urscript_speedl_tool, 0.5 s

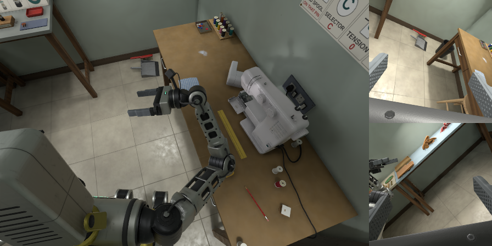R -159 511 337, -99 15 -2, 4 40 91, 110. L -627 514 128, 3 39 92, 92 -36 12, 110. Base. Camera 923, 1 89 45, 100 -1 0

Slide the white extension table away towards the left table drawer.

speedl(in_tool([-0.001, 0.001, -0.001, 0.00, 0.00, 0.00]), a=5) # right
rq_move(0) # right
speedl(in_tool([0.001, 0.000, 0.001, 0.00, 0.00, 0.00]), a=5) # left
rq_move(0) # left
set_base([0.080, 0.000, 0.003])
